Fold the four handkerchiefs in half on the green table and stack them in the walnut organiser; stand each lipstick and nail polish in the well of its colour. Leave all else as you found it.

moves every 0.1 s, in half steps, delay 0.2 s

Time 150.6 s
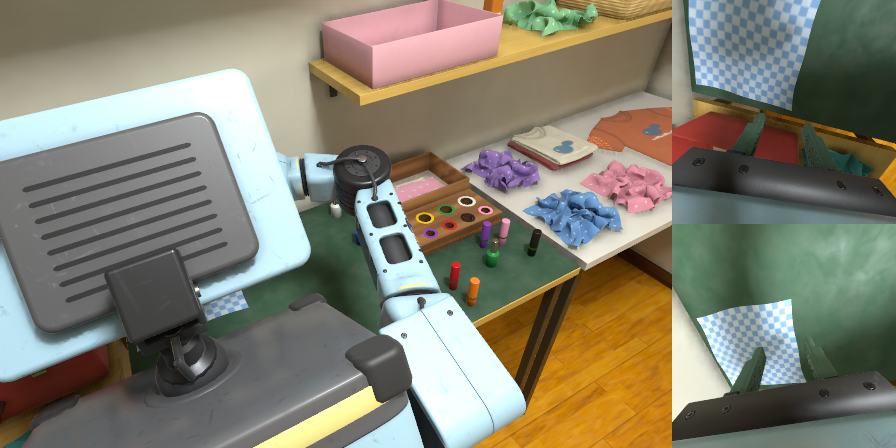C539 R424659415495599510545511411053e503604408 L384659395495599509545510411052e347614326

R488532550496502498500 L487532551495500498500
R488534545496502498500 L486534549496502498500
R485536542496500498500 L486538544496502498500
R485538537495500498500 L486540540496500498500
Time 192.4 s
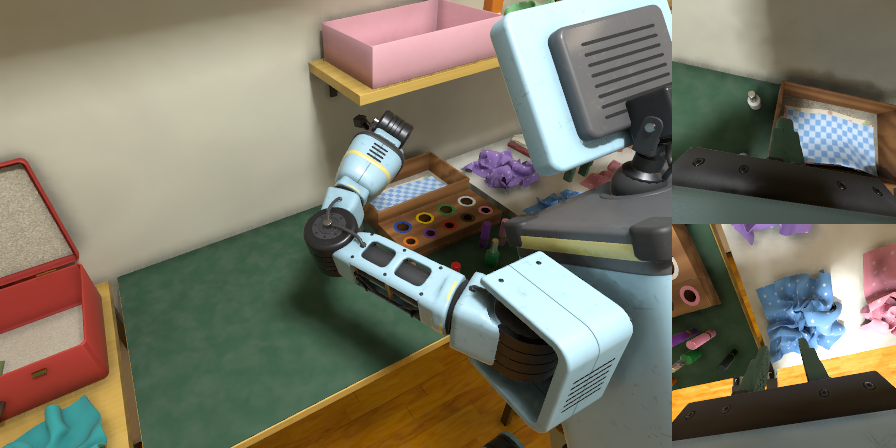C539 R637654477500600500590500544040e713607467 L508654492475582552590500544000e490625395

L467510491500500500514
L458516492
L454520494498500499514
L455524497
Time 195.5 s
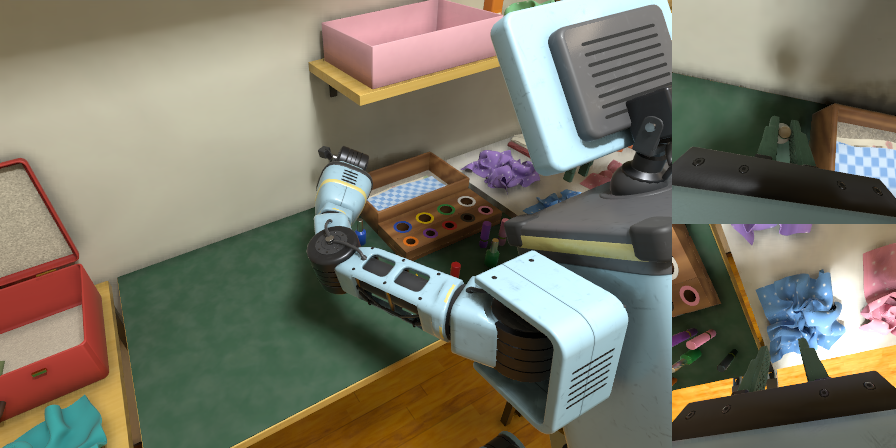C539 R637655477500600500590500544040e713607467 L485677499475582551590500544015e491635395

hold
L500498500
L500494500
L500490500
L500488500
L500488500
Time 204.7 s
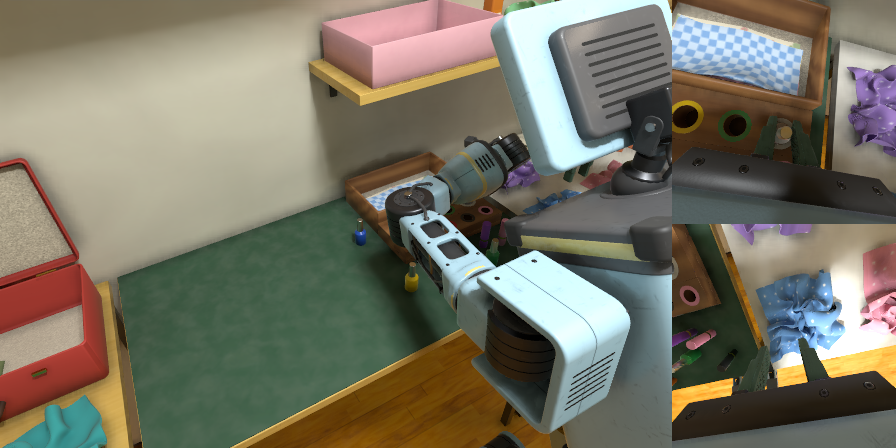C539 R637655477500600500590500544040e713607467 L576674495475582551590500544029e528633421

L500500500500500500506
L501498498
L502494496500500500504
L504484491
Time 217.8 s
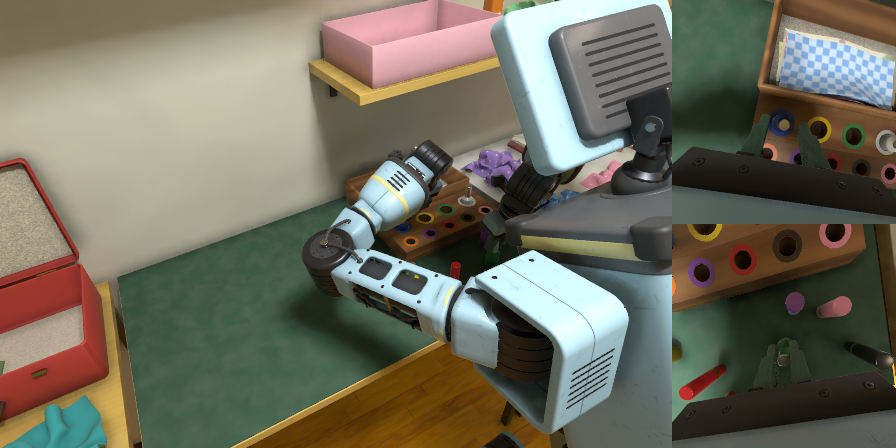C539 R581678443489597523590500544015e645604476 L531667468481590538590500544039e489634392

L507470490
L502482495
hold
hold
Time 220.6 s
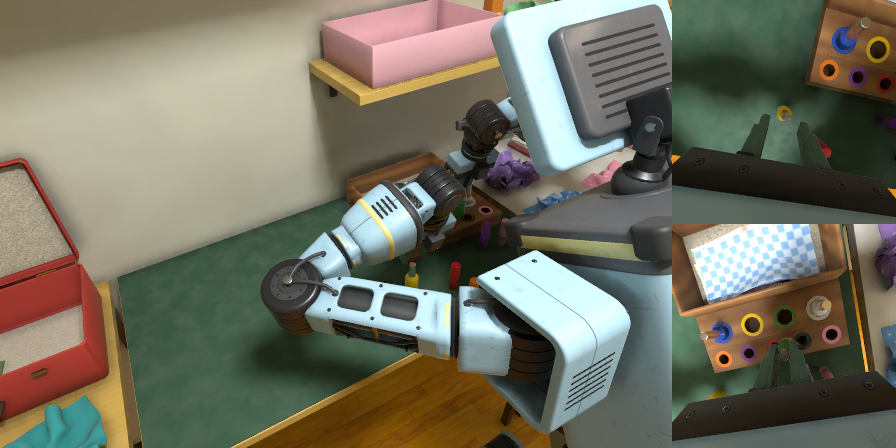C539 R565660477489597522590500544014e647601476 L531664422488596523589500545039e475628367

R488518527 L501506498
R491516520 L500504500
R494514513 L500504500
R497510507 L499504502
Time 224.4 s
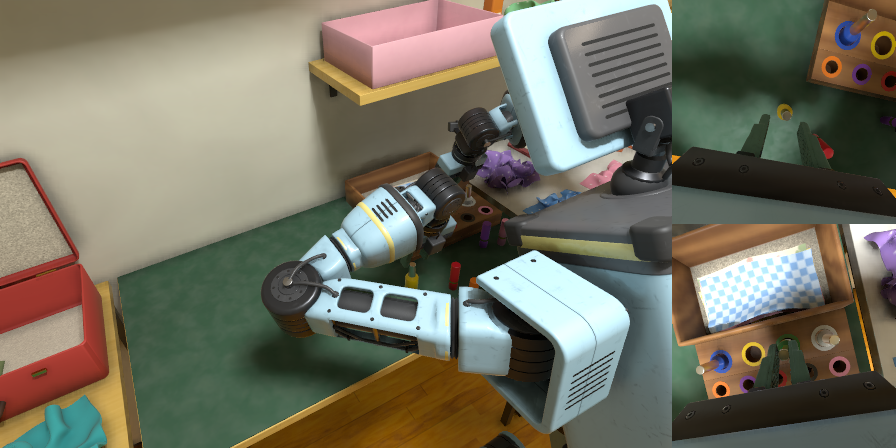C539 R561665486484593532590500544014e646604477 L531665422488597523590500545039e475629366

R500508500
R500508500e498498499
R500510500e498498499
R500510500
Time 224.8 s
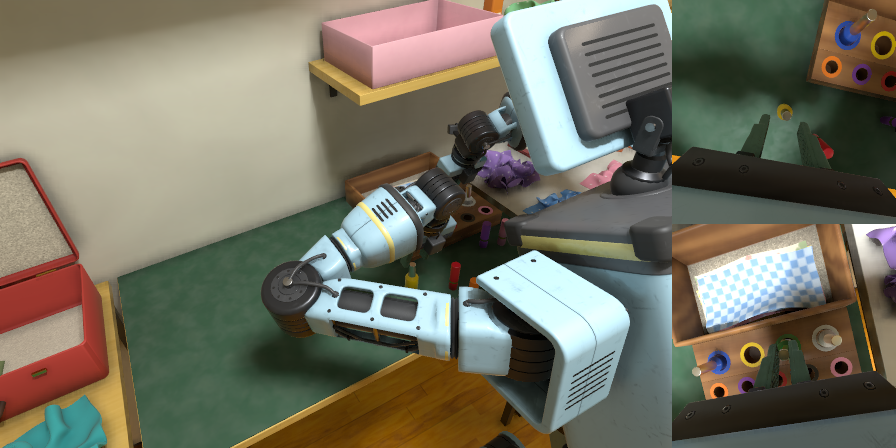C539 R561667486484593532590500544014e646605477 L531665422488597523590500545039e475629366

R500512500
R500510500
R500510500
R500512500
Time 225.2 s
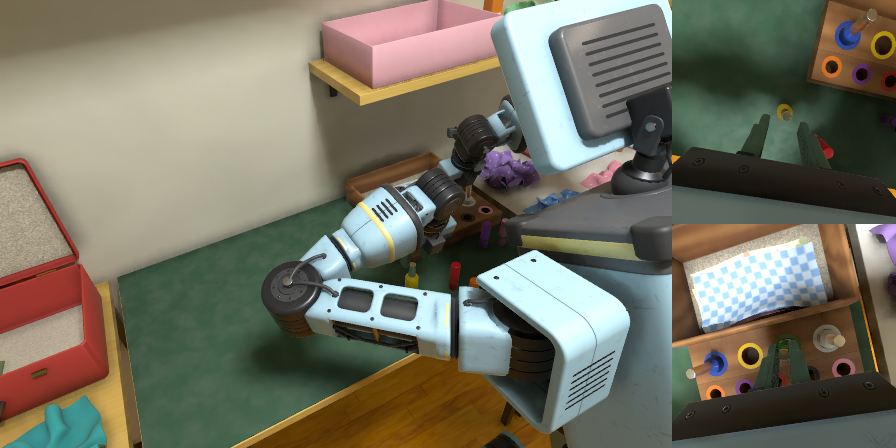C539 R561669486484593532590500544014e646606477 L531665422488597523590500545039e475629366

R500512500
R500512500
R500510500
R500500500
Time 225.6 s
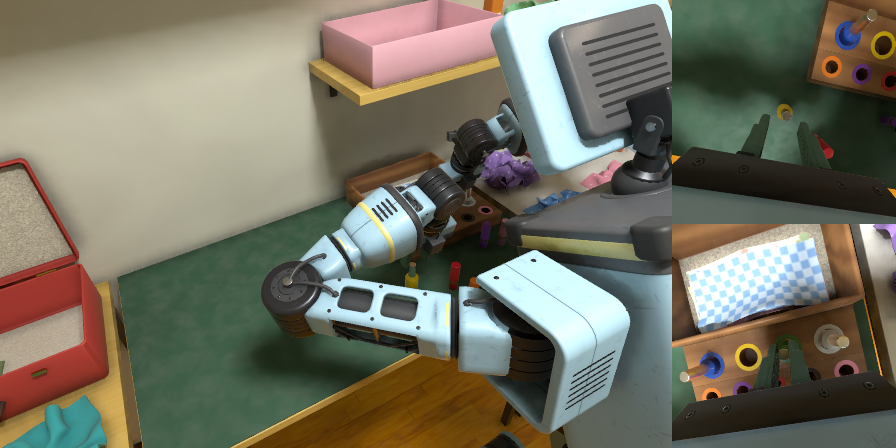C539 R561671486484593532590500544014e645607477 L531665422488597523590500545039e475629366

hold
hold
hold
hold
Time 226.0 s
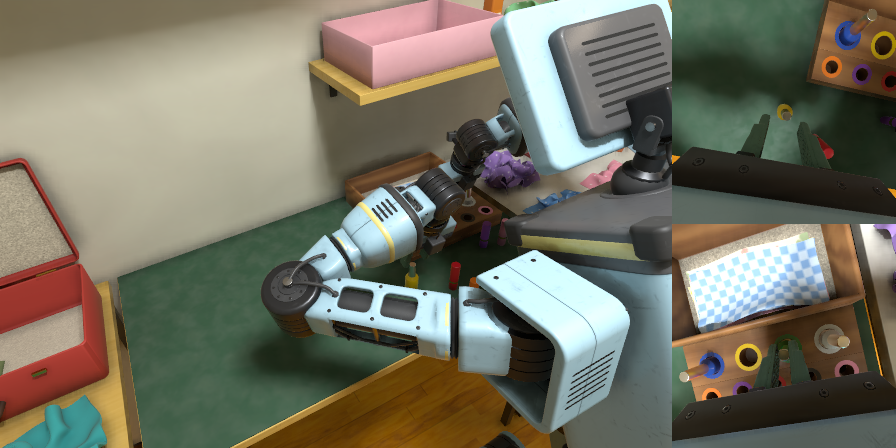C539 R561671486484593532590500544014e645607477 L531665422488597523589500545039e475629366

hold
R502500501500500500514
R502500501502500501504
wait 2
R498500499500500500511
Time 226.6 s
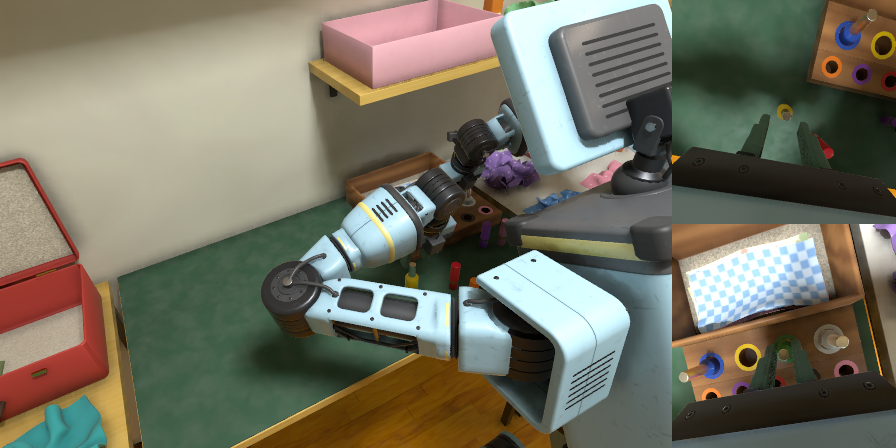C539 R562671486484593533590500544018e646607477 L531665422488597523590500545039e475629366

hold
R500500500
hold
R500498500500500500506
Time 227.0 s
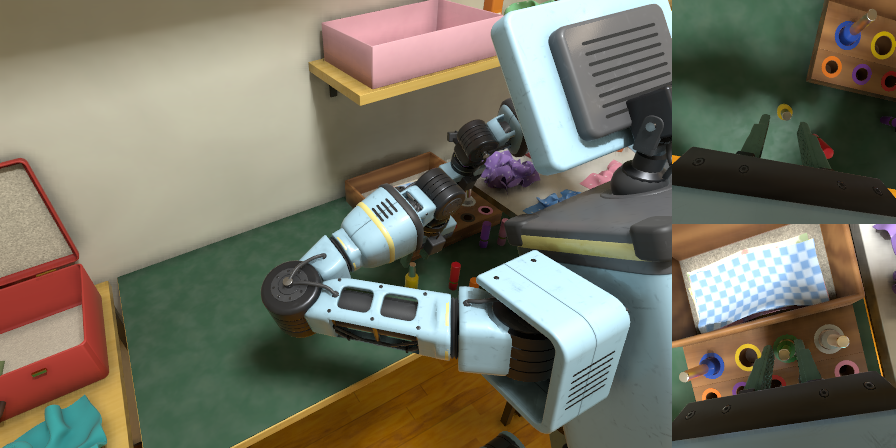C539 R561671486484593533590500544029e646607477 L531665422488597523590500545039e475629366

R501496498
R502490496500500500504
R502480495
R503470493
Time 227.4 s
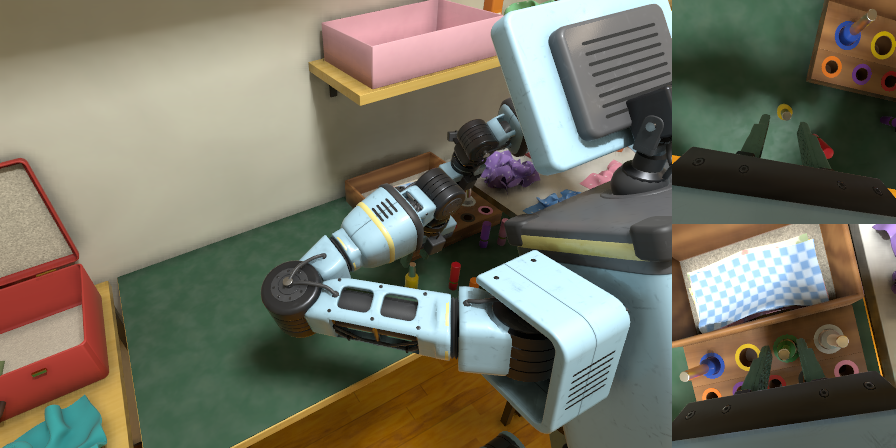C539 R562670486484593533590500544040e646606477 L531665422488597523590500545039e475629366

R504468491
R504470491
R503470493
R503472493
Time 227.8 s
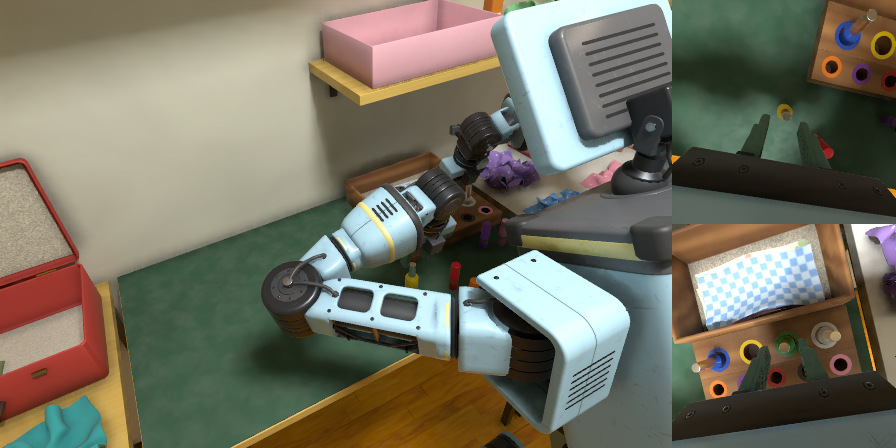C539 R562664484484593533590500544039e647603477 L531665422488597523590500545039e475629366

R502484496
hold
R500500500
hold
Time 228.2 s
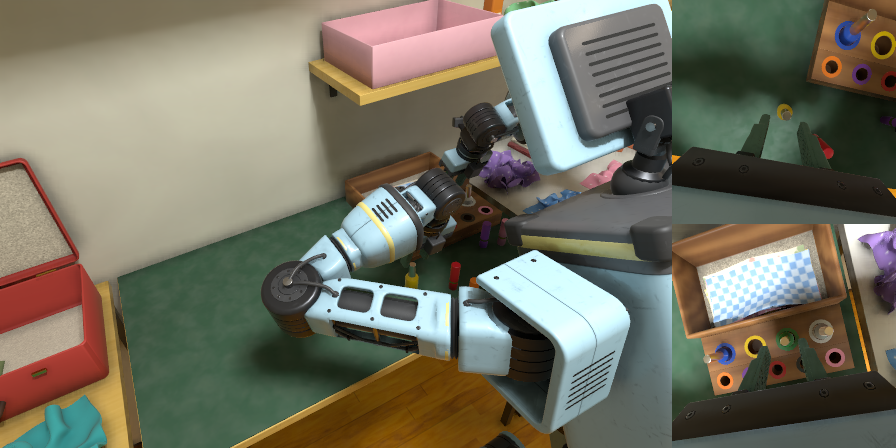C539 R563660483484593533590500544039e648601476 L531665422488597523590500545039e475629366

R503500499
R506498496498500499500
R514498493496500498500 L500502500
R528496486496500498500 L501504503
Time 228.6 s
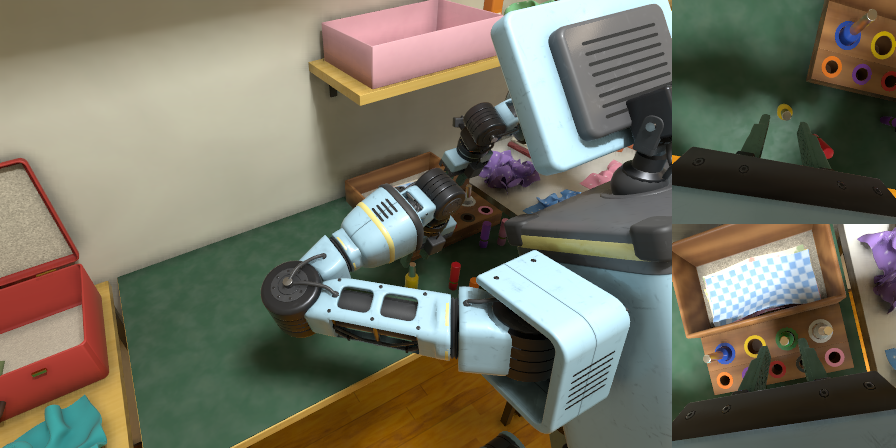C539 R563660483484593533590500544039e648601476 L531665422488597523590500545039e475629366

R540496479495500498503 L501506503
R551494470493500497500 L502506505
R559496468492500494497 L500508504
R563498463490500493500e545490503 L500512504
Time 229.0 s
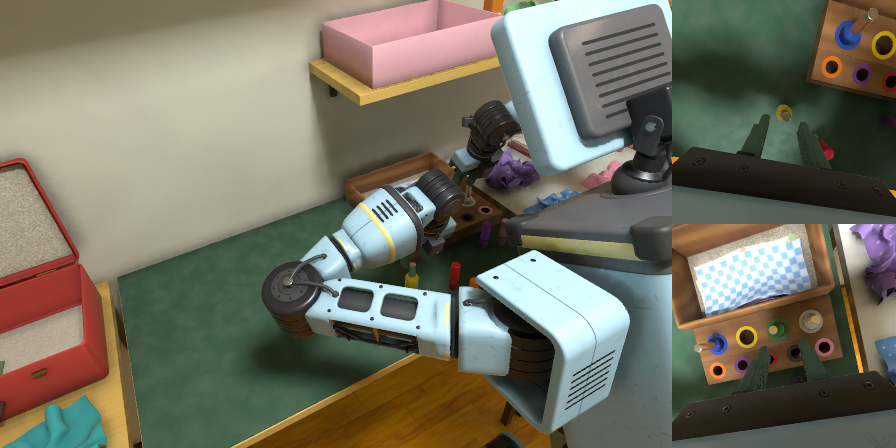C539 R571659478486595529590500544042e655600477 L531666422488597523589500545039e476629367

R560498459489500495500e546488501 L500512504
R559500457489500495500 L500512504
R559502457489500495500 L500514504
R558504456490500493500 L498516504
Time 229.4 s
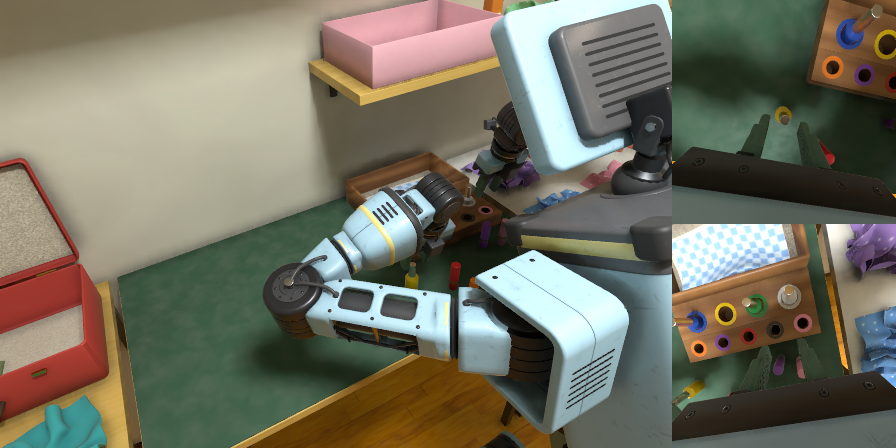C539 R585658469489597522590500544037e665598478 L531669423488597523590500545039e476631367

R554506454492500494500 L498516505
R553510452491500496503 L496516505
R553516452491500496500 L498518505
R551522451491500496496e527506499 L498520505
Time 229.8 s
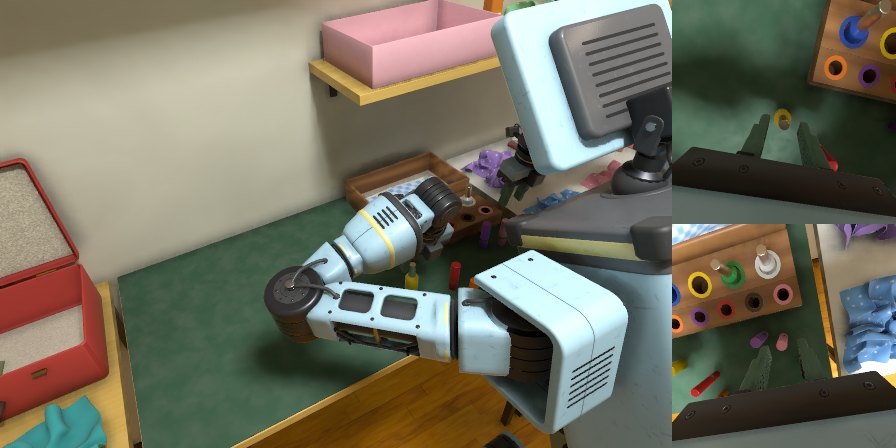C539 R597659459492599515590500544040e673599478 L531672424488597523590500545039e476633367

R546524453492500494500e520506500 L498520504
R538520460494500495500e515506500 L498518504
R528518469495500498500e511508501 L498514504
R519512478496500498500e508506502 L499508502
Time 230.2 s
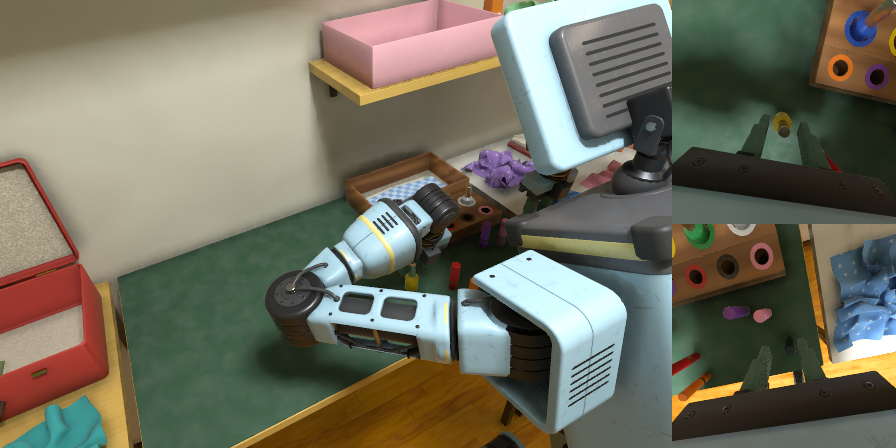C539 R607664449496599510590500544036e678601478 L530677425488597523590500545039e476635366

R510508487e502502501 L499504502
R504504495498500499500e501496498
Re501496498 L500502500
hold
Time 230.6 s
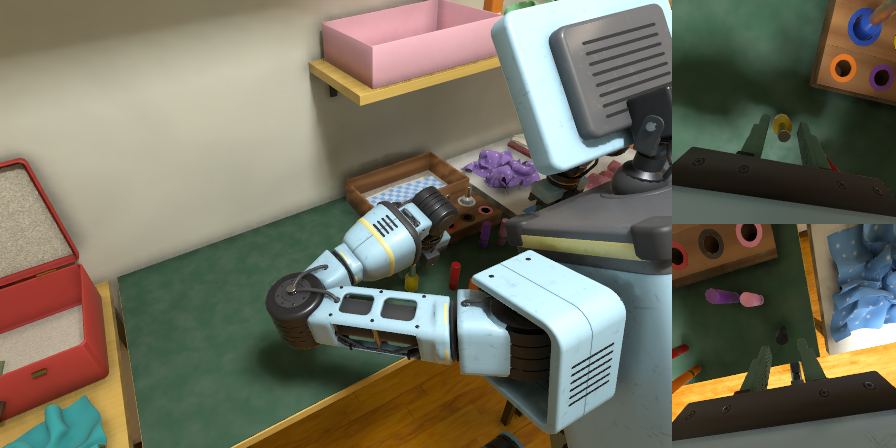C539 R609666446496600508590500544036e679601478 L530678426488597523590500545039e476636366

hold
L500500500500500500489
hold
hold
hold
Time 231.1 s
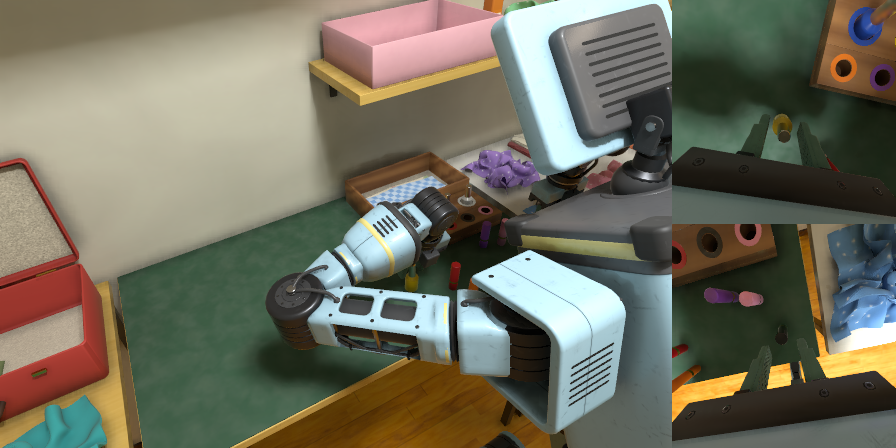C539 R609666446496600507590500544036e679601478 L530678426488597523590500545028e476636366

L500500500500500500480
hold
hold
hold
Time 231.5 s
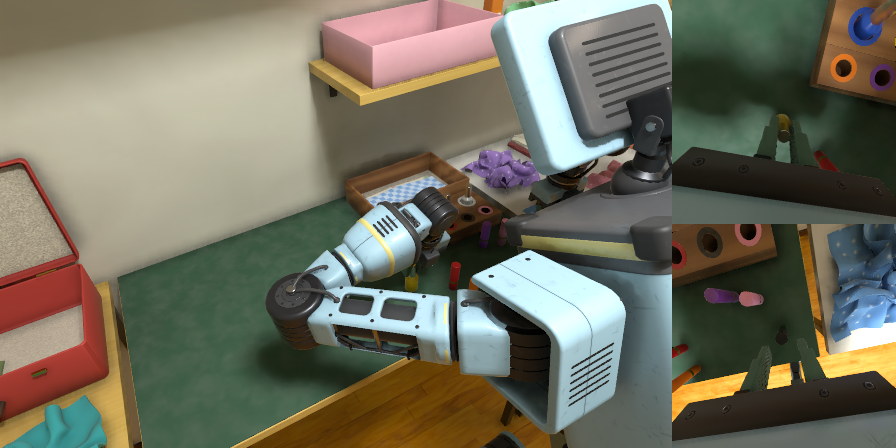C539 R609666446496600507590500544036e679601478 L530678426488597523590500545015e476636366

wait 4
L500498500
L500496500
L500492500501502498500
L500490500
L500490500
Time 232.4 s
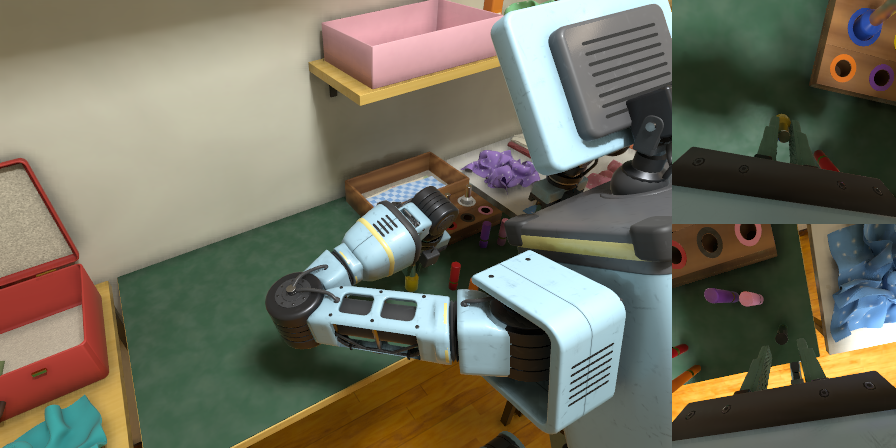C539 R609666446496600507590500544036e679601478 L530677426489597523590500544015e476635366

L500492500498500499500
L500492500
L500494500
hold
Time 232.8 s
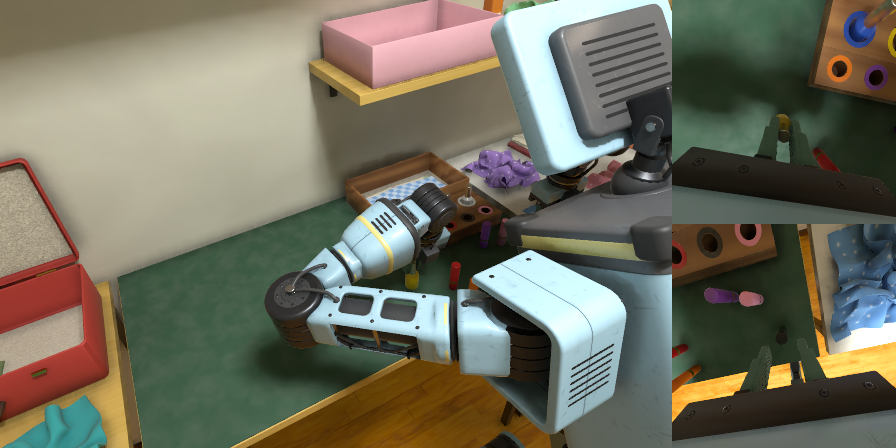C539 R609666446496600507590500544036e679601478 L530675425489597523590499544015e476634366

hold
L500494500
L499486502
L500474504
L501466507
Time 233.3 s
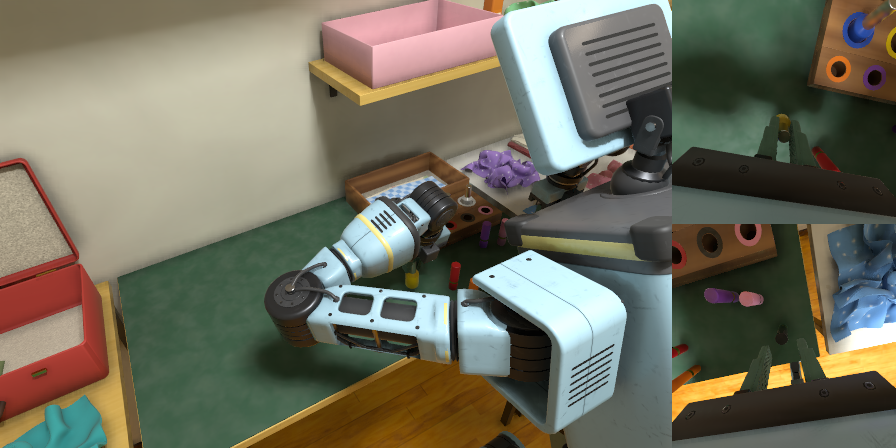C539 R609666446496600507590500544036e679601478 L530674426489597523590499544015e476634366

L505464513501500503500
L508466521
L513472530
L517478539
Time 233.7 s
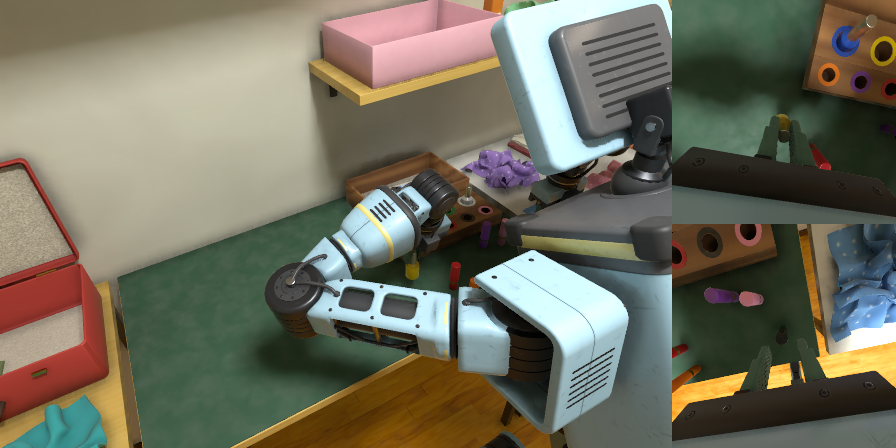C539 R609666446496600507590500544036e679601478 L531667428488597523590500544015e477630371

L525484547e522486552
L530488551e521472549
L531494554e524468548
L529496553e527480547
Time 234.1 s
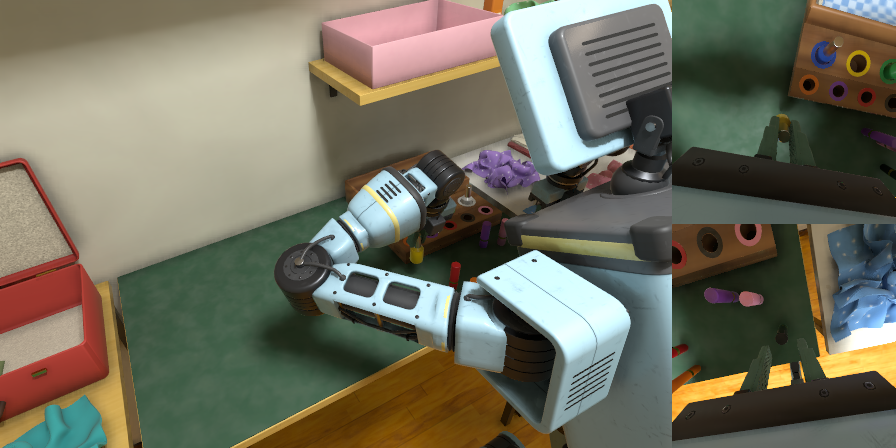C539 R609666446497600507590500544036e679601478 L535663437488597523590501544015e481627381

L529498553
L529498553
L528500550
L528500550
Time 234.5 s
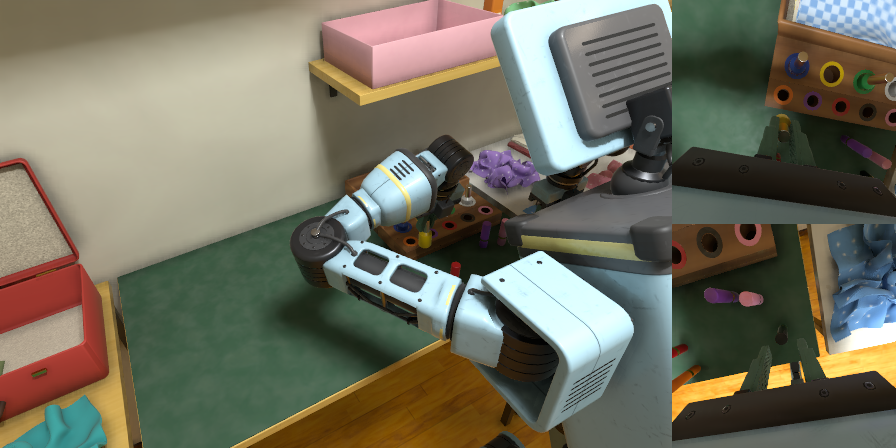C539 R609666446497600507590500544036e679601478 L541662448488597523590501544015e488624392

L523500550
L519500550
L512500551
L505502551
